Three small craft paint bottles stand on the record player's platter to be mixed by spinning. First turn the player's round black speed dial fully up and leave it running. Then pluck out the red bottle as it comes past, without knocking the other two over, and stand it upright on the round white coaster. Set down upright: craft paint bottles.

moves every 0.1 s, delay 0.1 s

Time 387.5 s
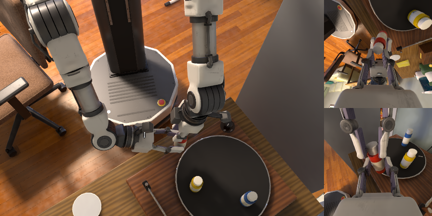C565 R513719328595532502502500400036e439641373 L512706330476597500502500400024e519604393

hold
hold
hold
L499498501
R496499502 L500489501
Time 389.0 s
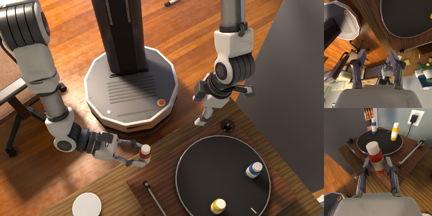C565 R483724316593532481480500402036e422639367 L528696343475597499502499400063e530589401

R440507464500522500500
R441510464500522501500
R443514465500522501500
R449520469500523500500
R456526474500523500500
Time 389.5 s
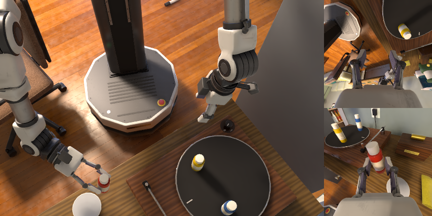C565 R452730296578532447444501417036e405644364 L529696345476597499502500400063e531588402

R469529481499519500500
R481530489499514501500
R491525495500509501500
R497519499
R500510501
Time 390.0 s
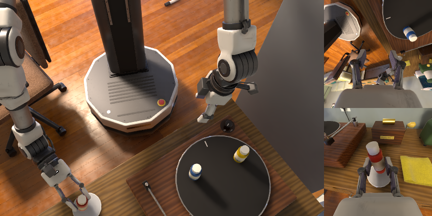C565 R440743288563532430426500433036e404656366 L529696345476597499502500400063e531588402

hold
hold
hold
hold
R501498501
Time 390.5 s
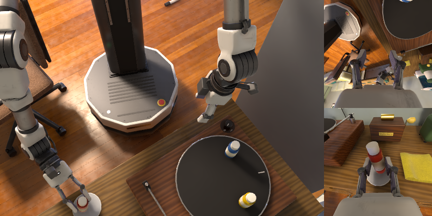C565 R440745288562533429425500434036e404659367 L529696345476597499502500400063e531588402

L501500501
R501498501
hold
L500499502
hold
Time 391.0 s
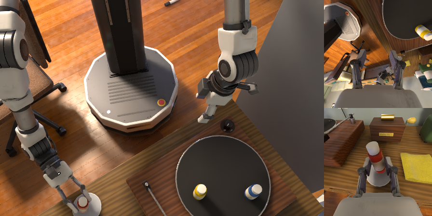C565 R440745288563533429425500434036e404659367 L529696345476597499502500400063e532588402

hold
hold
hold
hold
hold
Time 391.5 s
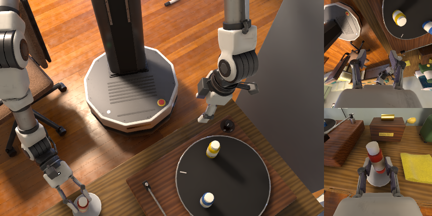C565 R440745288563533429425500434036e404659367 L529696345476597499502500400063e532588402

hold
hold
hold
hold
hold
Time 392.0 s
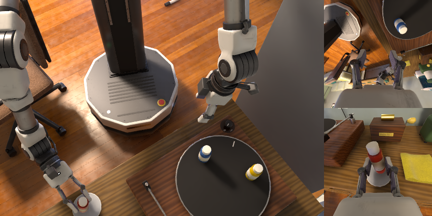C565 R440745288563533429425500434036e404659367 L529696345476597499502500400063e532588402

hold
hold
hold
hold
hold
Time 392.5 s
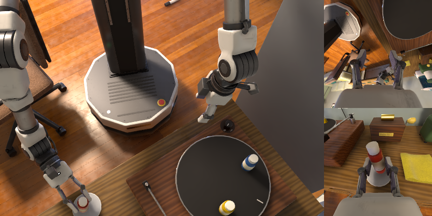C565 R440745288563533429425500434036e404659367 L529696345476597499502500400063e532588402

hold
hold
hold
hold
hold
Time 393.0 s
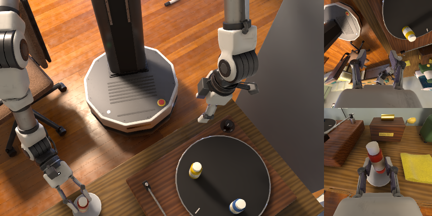C565 R440745288563533429425500434036e404659367 L529696345476597499502500400063e532588402

hold
hold
hold
hold
hold
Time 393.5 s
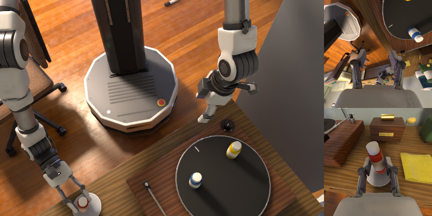C565 R440745288563533429425500434036e404659367 L529696345476597499502500400063e532588402

hold
hold
hold
hold
hold
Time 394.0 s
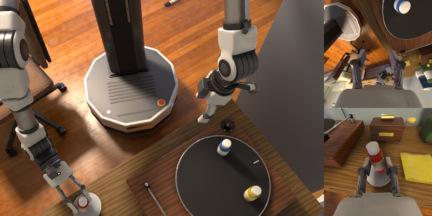C565 R440745288563533429425500434036e404659367 L529696345476597499502500400063e532588402

hold
hold
hold
hold
hold
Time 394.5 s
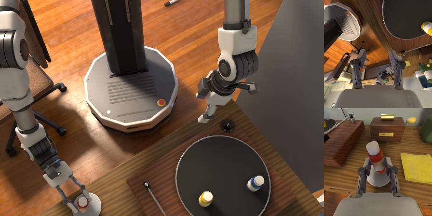C565 R440745288563533429425500434036e404659367 L529696345476597499502500400063e532588402

hold
hold
hold
hold
hold
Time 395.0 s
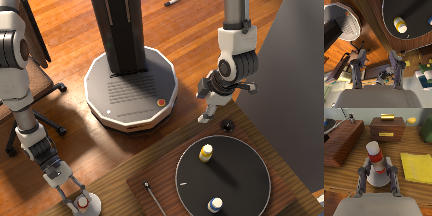C565 R440745288563533429425500434036e404659367 L529696345476597499502500400063e532588402

hold
hold
hold
hold
hold
